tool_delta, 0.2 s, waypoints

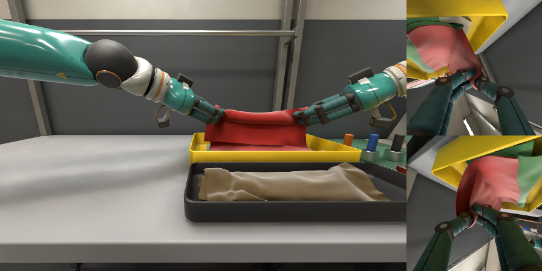R 252 33 369, -69 47 55, -49 25 -83, 0, tips 0 -3 146, 12 3 146, -12 5 147. L 35 25 377, 77 36 53, -36 -45 82, 0, tips 0 4 146, 12 -4 147, -12 -5 147. Base. Head 0 13. Camera 134, 0 22 98, 100 0 0

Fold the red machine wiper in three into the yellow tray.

R511520495501499497501t500520488i500485492m500482491 L510474495500500499501t500480488i500516492m500517492 B500501500 E500501
